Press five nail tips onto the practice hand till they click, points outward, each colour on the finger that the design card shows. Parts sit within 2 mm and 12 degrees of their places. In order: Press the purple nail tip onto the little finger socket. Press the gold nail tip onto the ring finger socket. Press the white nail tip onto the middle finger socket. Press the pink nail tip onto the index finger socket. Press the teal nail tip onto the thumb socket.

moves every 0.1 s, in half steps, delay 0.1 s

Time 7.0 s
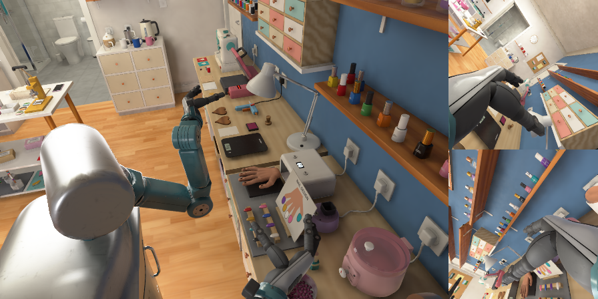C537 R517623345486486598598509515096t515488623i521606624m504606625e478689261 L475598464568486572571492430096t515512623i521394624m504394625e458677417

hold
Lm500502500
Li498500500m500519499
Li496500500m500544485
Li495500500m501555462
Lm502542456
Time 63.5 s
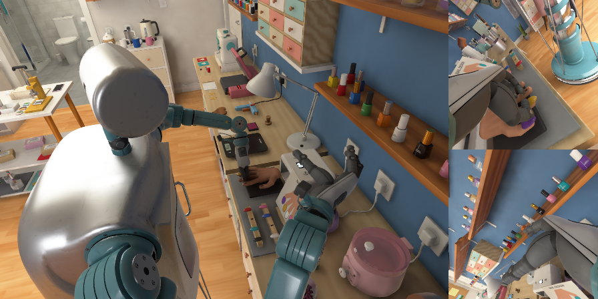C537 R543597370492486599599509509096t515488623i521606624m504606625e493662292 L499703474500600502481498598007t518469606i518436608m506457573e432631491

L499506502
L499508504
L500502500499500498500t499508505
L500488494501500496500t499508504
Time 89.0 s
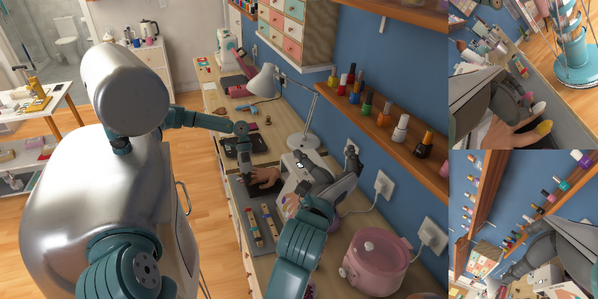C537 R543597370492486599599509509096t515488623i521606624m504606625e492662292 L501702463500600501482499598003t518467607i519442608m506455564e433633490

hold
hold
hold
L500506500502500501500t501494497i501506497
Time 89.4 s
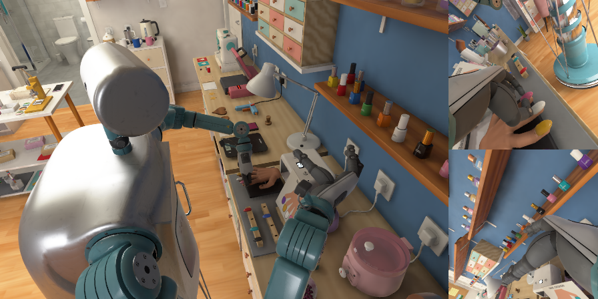C537 R543597370492486599599509509096t515488623i521606624m504606625e492662292 L501702463500600501482499598003t518467607i519442608m506455564e433633490

L499510498504500501500t500493497i501507497m500500499
L499508498504500501500
Lt500492496i501507497
hold
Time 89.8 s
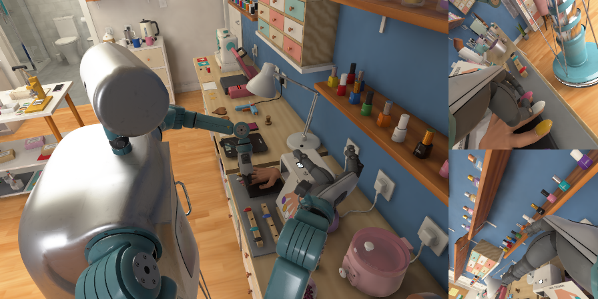C537 R543597370492486599599509509096t515488623i521606624m504606625e492662292 L501703463499600504482496598003t518467607i519442607m506455564e434633490

hold
L498510501502500501500t501489495i502509496
L498514499504500501500t501489494i502510495
L496514499m500500499
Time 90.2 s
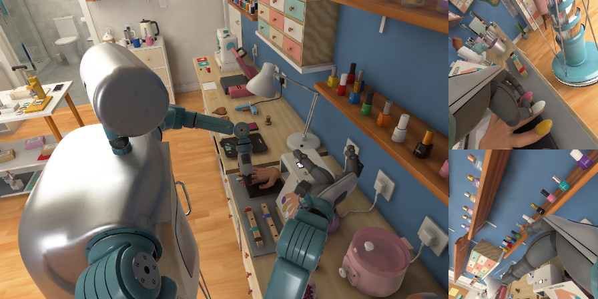C537 R543597370492486599599509509096t515488623i521606624m504606625e492662292 L502703463499600505482495598003t518467607i520442607m506455564e434633490

Lt501488494
hold
hold
L494516500502500501500t502485492i502513494
L493520498505500503500t502484491
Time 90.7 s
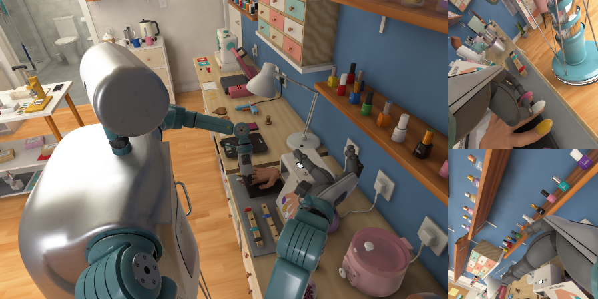C537 R543597370492486599599509509096t515488623i521606624m504606625e492662292 L502703463500600506482494598003t518467607i519442607m506455563e434633490

hold
hold
Lt501488494i501508497
Lt501490496i501506499m500500501
Lt501493497i501503500m500500502
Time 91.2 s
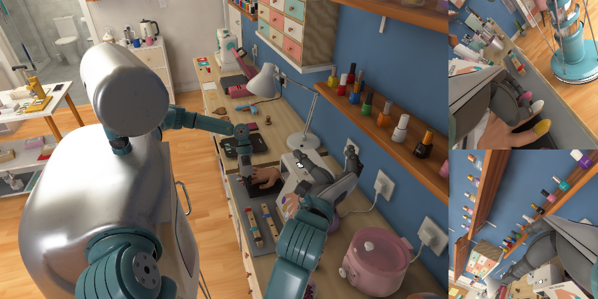C537 R543597370492486599599509509096t515488623i521606624m504606625e492662292 L501704463499600508481492598002t518466606i519444606m506455563e434633490

Lt501496498i500501501m500500504
Lm500501505
L498510499t500498499i500501500m500500501
L500502500t499500500m500500498
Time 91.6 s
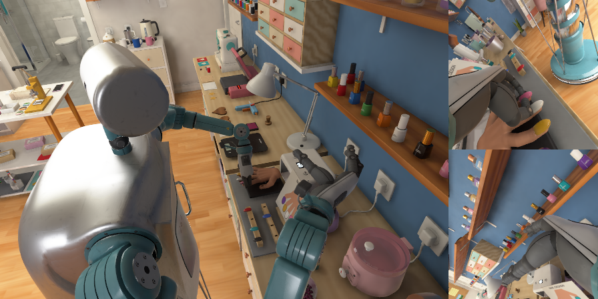C537 R543597370492486599599509509096t515488623i521606624m504606625e492662292 L501704463499600508481492598002t518466606i519443607m506456566e434633490

L502498499t499502501i500500499m500500498
L502498499t500502500i500499499m500500498
L501494498498500499500t500503500i500498499
L501482496493500498500t500503500i500497500
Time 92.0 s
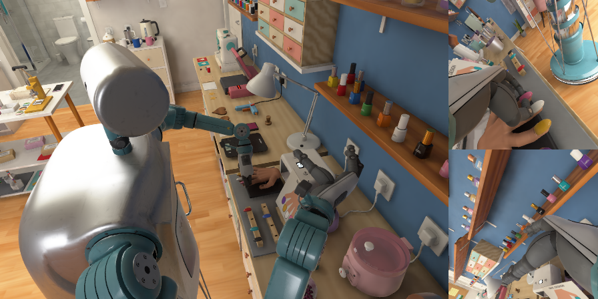C537 R543597370492486599599509509096t515488623i521606624m504606625e493662292 L501703463498600508482492598004t518468606i519442606m506456565e434633490

L504482491491498498500t500503500
L508492483491498498500t500501500i499496501m500501504
L507504481494500500500i499497501m500500506
L504512491t500499500m500501507
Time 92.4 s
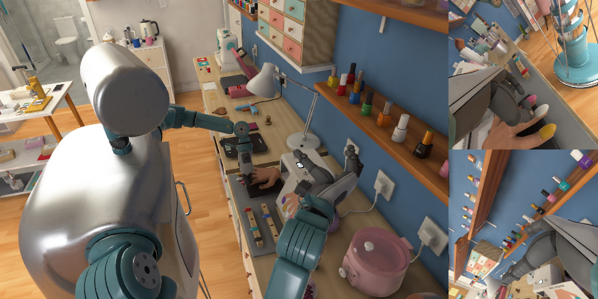C537 R543597370492486599599509509096t515488623i521606624m504606625e493662292 L502701460500600502481498598009t518471606i518438606m506456566e434633490

L501516498i500499501m500500506
L498518501i500499501
L496524501t500501502
L494528502
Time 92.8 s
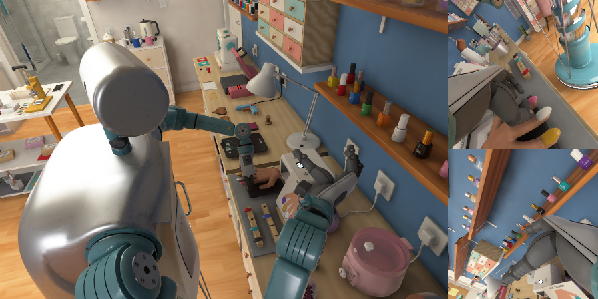C537 R543597370492486599599509509096t515488623i521606624m504606625e492662292 L503702459500600501481499598007t518468604i518436608m506457573e435634490

L494528502t500503504
L496522499498500501500t500504505
hold
Lt500505506
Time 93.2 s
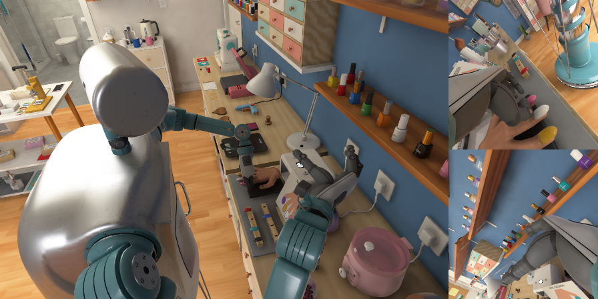C537 R543597370492486599599509509096t515488623i521606624m504606625e492662292 L503704460500600502481498598007t517468603i518436608m506457573e434634489

Lt500505507
Lt500506507
Lt500506508
Lt500507508
L498516501t500507508
L498510501t500508509
L499508502
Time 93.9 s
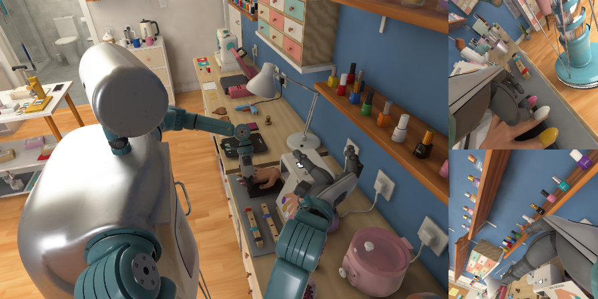C537 R543597370492486599599509509096t515488623i521606624m504606625e492662292 L503703460500600502481498598007t518469605i518436608m506457573e435634490

L499506502
L499508504t499508506
L499506504t499508505
L498496501499500498500t499508504
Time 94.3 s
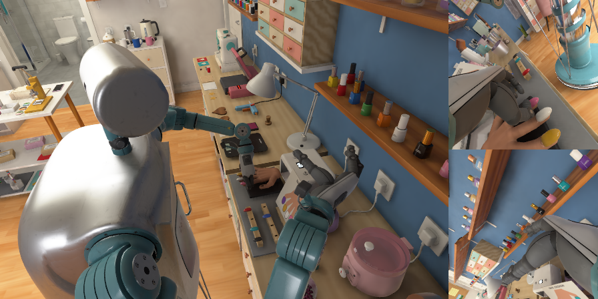C537 R543597370492486599599509509096t515488623i521606624m504606625e492662292 L503702459500600501481499598008t518469609i518436608m506457573e435634490

L496482493500500494500t499508503
L494472479502500483500t499506501
L492468461505500474500t500498497
L489472445506500467500t500494495m500500501
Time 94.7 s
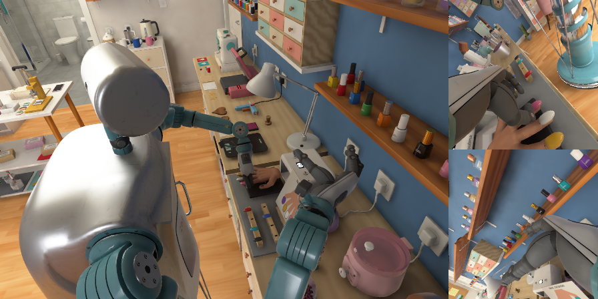C537 R544597371492486599599509509096t515488623i521606624m504606625e493662292 L502698456508600503481499598015t517477612i518436608m506457573e429629492

L492480432505502465500
L494488417502502470500
L499496401500502477500
L505504395498500492500
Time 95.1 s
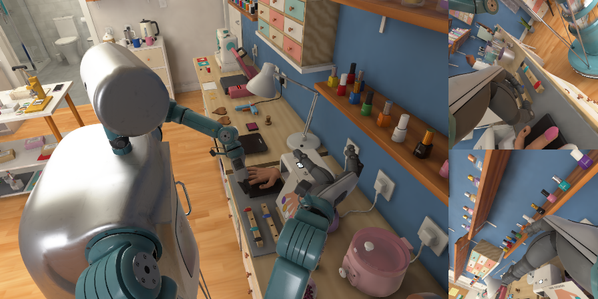C537 R543597370492486599599509509096t515488623i521606624m504606625e493662292 L502694444528596506481499598010t517471607i518436608m506457574e425626493

L513514399496500509500
L520524412495500522500
L521534424494502531500
L520540437492502533500
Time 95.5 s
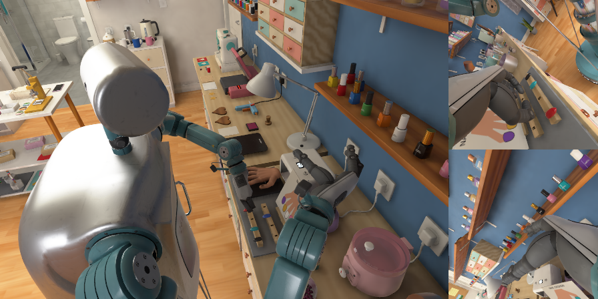C537 R543597370492486599599509509096t515488623i521606624m504606625e493662292 L504697423525597504481501598009t517471607i518436608m506457574e433641486

L517542448494500531500
L513540463496500524500
L508532477496500516500
L503518489498500507500
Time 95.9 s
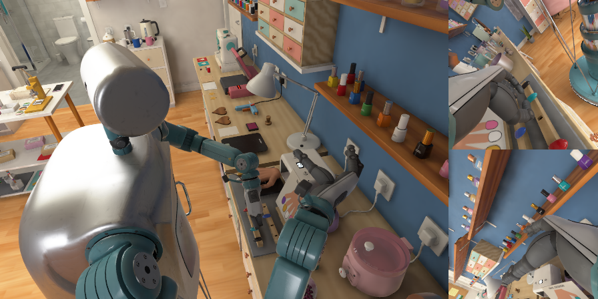C537 R544597370492486599599509509096t515488623i521606624m504606625e493662292 L507705411503600500482501598009t517471607i518436608m506457574e445651475

hold
hold
hold
L502510499
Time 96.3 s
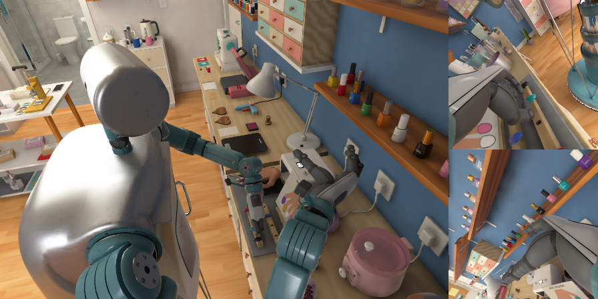C537 R543597370492486599599509509096t515488623i521606624m504606625e492662292 L507707410500600499482501598009t517471607i518436608m506457574e447653474

L502520499
L502520499
L500514500
L500510500
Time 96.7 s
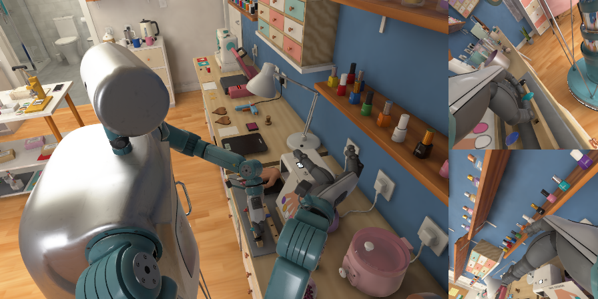C537 R544597370492486599599509509096t515488623i521606624m504606625e492662292 L507711410500600499482501598009t517471607i518436608m506457574e447654472

L499508502
Lt500502500i500501500
Lt500499499i500503499m500500499
Li500504499m500500497
